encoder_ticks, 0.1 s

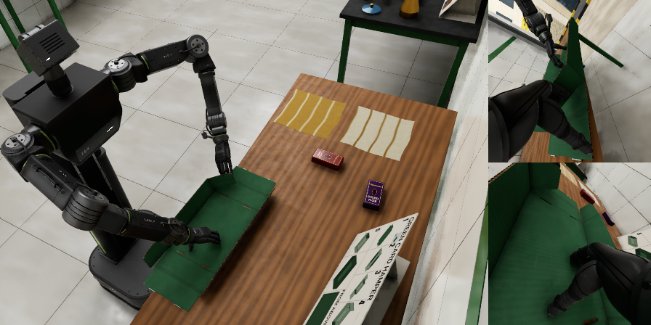R joints 91 12 -145 80 24 0 81, 526 -28 814, 0 -1 -100, 50 86 -1, 81, tips 13 -10 103, 17 89 104, 3 90 104, -10 90 102, -23 87 86. L joints 86 72 -136 107 -124 -6 166, 429 285 839, 36 -1 -93, -38 91 -16, 81, tips 12 11 103, 18 -89 104, 3 -89 105, -10 -90 102, -24 -88 86. Torso joints 781. Base. Camera 1102 -529 2075, -38 54 -75, 85 52 -7
3082,2186,398,2961,2324,2043,2968,81,13,-10,103,17,89,104,3,90,104,-10,90,102,-23,87,86,3025,2868,499,3268,640,1979,3934,81,12,11,103,18,-89,104,3,-89,105,-10,-90,102,-24,-88,86,781,0,0,2048

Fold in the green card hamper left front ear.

3084,2171,382,2952,2333,2051,2976,81,13,-10,104,17,89,105,3,94,105,-10,90,102,-23,88,86,3132,2782,392,3246,617,1965,4002,81,12,11,103,18,-89,104,3,-90,105,-11,-90,102,-24,-88,85,781,0,0,2048
